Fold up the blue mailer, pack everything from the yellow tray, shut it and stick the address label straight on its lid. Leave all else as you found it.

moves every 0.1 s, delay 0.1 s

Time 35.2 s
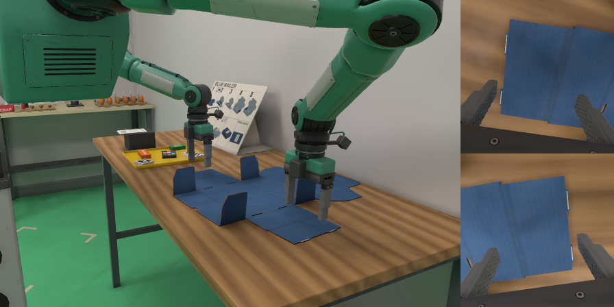C514 R545586461498600503556504417095e551483380 L477587561502600496556496417095e394503599

L499499499
R499503500 L500502499
R500516500 L501516500e507505497
R501529500 L501529501e509510495
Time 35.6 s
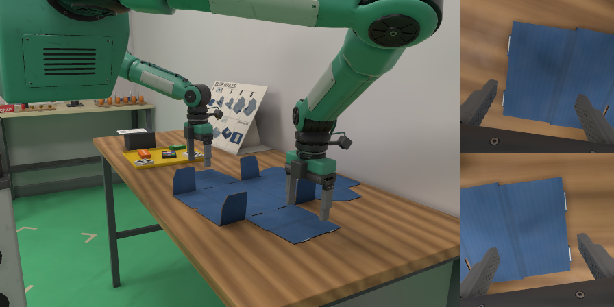C514 R545586461498600503556504417095e551483380 L477587561502600497556496417095e394503599

R500527500 L501526501
R500517500 L500517500
R499506500 L499507499
hold
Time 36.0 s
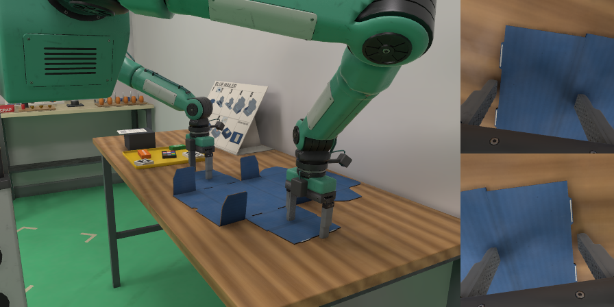C514 R546596461498600503556503417095e550489383 L478598561502600497556496417095e397507597

R497502502 L500502497
R496502504500500501488 L501502495500500501488
L502502495
L501502496
